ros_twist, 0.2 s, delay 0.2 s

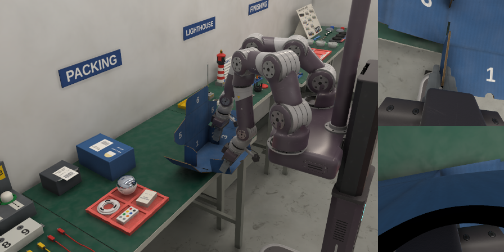R 490 -115 41, 22 3 -98, 2 -100 -3, 8. L 338 99 42, 41 0 -91, 2 -100 0, 8. Base. Camera -229 1212 911, 49 -74 -47, -84 -54 -3

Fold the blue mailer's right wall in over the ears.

right_twist: {linear: {x: 0.000, y: 0.004, z: -0.003}, angular: {x: 0.00, y: 0.00, z: 0.00}}
right_gripper: {position: 0.007}
left_twist: {linear: {x: 0.108, y: 0.004, z: 0.040}, angular: {x: 0.01, y: -0.01, z: 0.00}}
left_gripper: {position: 0.007}
cmd_vel: {linear: {x: 0.000, y: 0.000}, angular: {z: 0.00}}
